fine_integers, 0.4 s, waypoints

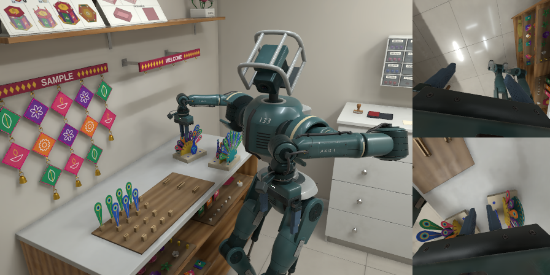R 149 -588 957, 0 0 -100, 29 -96 0, 24. L 361 408 1081, 0 0 -100, 0 -100 0, 110. Base. Camera 908 971 1632, -46 -80 -37, -86 51 -3
14926,-58788,95700,31043,4572,-59,2443,36146,40835,108083,31416,12,1,11000,0,0,0

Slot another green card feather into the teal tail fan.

27634,-51158,95428,30714,5647,-959,2443,36155,40842,108079,31415,12,1,11000,-8,4,1
